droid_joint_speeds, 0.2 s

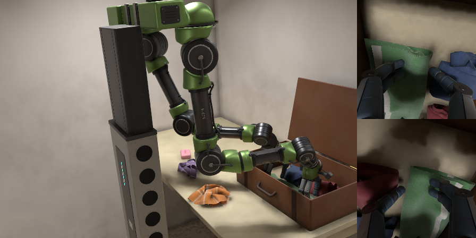R joints 23 -4 100 27 -66 135, 475 -340 39, 0 -1 -100, -95 -30 0, 49, tips 0 -33 145, 12 34 146, -12 32 146. L joints -50 16 76 -33 -68 -122, 463 -146 39, -1 0 -100, 100 3 -1, 51, tips 0 35 146, 12 -33 147, -12 -33 147. Torso joints 682. Base. Camera -469 -1272 815, 38 87 -31, 90 -42 -9

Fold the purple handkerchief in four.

[-0.02, 0.02, 0.00, -0.01, -0.01, 0.02, 0.63, 0.000, 0.000, 0.000, 0.000, -0.013, 0.000, 0.000, -0.007, 0.000, 0.02, 0.01, 0.03, 0.01, -0.02, -0.04, 0.63, 0.000, 0.000, 0.000, 0.000, 0.007, 0.000, 0.000, 0.008, -0.001, 0.000, 0.000, 0.000, 0.00]
